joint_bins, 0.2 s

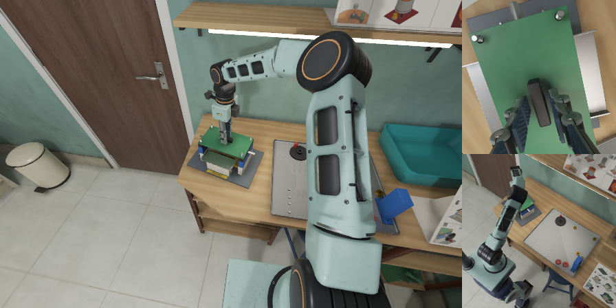R joints 0 53 43 79 -38 62 -26, 565 249 159, 1 0 -100, 96 -27 1, 28. Torso joints 406. Base. Camera -4 146 738, 63 9 -77, 14 -99 0

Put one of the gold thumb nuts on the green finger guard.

130 121 129 128 133 134 131 51 128 128 128 128
